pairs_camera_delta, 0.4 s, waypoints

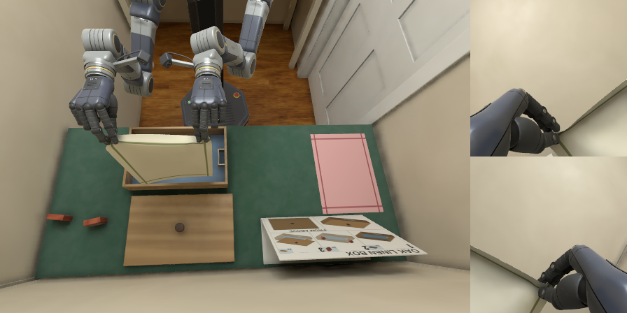R -289 -43 522, 7 93 37, 6 37 -93, 0, tips 16 39 125, 25 50 126, 7 51 126, -10 42 58, -22 41 53. L -77 -47 536, -1 93 38, -6 -38 92, 0, tips 15 -35 126, 24 -48 125, 7 -47 126, -10 -42 58, -22 -41 53. Base. Camera 1735, 5 -33 -94

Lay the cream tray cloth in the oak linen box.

R: position x=-36 y=+6 z=+58 rotation rx=-1.0 ry=-0.1 rz=+0.2 thumb thumb_x=+0 thumb_y=+10 thumb_z=-3 index index_x=-2 index_y=-5 index_z=-2 middle middle_x=-1 middle_y=-5 middle_z=-2 ring ring_x=+0 ring_y=-1 ring_z=+1 little little_x=+1 little_y=-1 little_z=+1 | L: position x=-36 y=+6 z=+57 rotation rx=-1.2 ry=-0.2 rz=+0.0 thumb thumb_x=+1 thumb_y=-14 thumb_z=-4 index index_x=-1 index_y=+4 index_z=-1 middle middle_x=-1 middle_y=+4 middle_z=-2 ring ring_x=+0 ring_y=+0 ring_z=+0 little little_x=+1 little_y=+1 little_z=+1 | base forward=-1 left=+0 turn_left=+0.0
